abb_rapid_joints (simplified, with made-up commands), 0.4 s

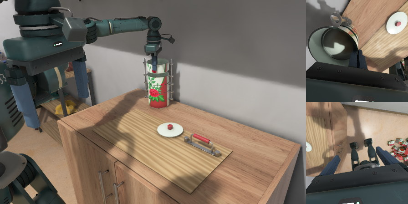R joints 130 12 -91 89 -50 98 -100, 352 17 383, 0 0 -100, 0 -100 0, 110. L joints 36 111 -47 62 109 -90 -34, 212 741 228, 0 1 -100, 14 -99 -1, 4. Torso joints 364. Base. Camera 656 -242 553, -38 82 -43, 91 41 -3
T_ROB_R: MoveAbsJ [130.3,11.5,-90.6,88.8,-50.4,97.7,-100.1], v10, fine, tool0;
T_ROB_R: g_MoveTo 110.0;
T_ROB_L: MoveAbsJ [36.0,111.2,-46.7,61.8,108.6,-90.3,-34.5], v10, fine, tool0;
T_ROB_L: g_MoveTo 3.7;
Set_torso [364.4];
Set_base [0.0,0.0,0.0];

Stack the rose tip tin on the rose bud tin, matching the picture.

T_ROB_R: MoveAbsJ [130.3,11.6,-90.6,88.9,-50.4,97.7,-100.1], v10, fine, tool0;
T_ROB_L: MoveAbsJ [37.5,110.7,-51.3,63.4,108.9,-87.0,-33.9], v60, fine, tool0;
T_ROB_L: g_MoveTo 0.0;
Set_base [0.1,-0.1,0.0];
